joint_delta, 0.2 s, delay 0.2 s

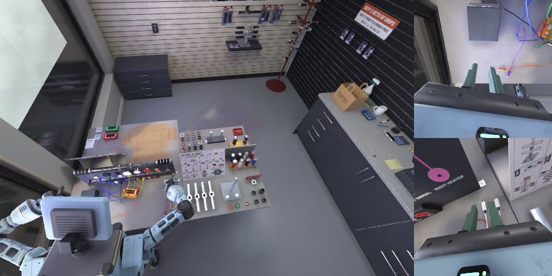R joints 110 65 -121 100 -139 40 -103, 562 -438 90, 60 -12 -79, -20 -98 -1, 26. L joints 133 67 -113 122 -85 81 -137, 413 315 246, 8 -2 -100, -19 -98 1, 26. Torso joints 466. Base. Camera -70 -601 1642, 56 -11 -82, -15 -99 3

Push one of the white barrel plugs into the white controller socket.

R490495501493493495507500 L496501506498499508497500 B500500500
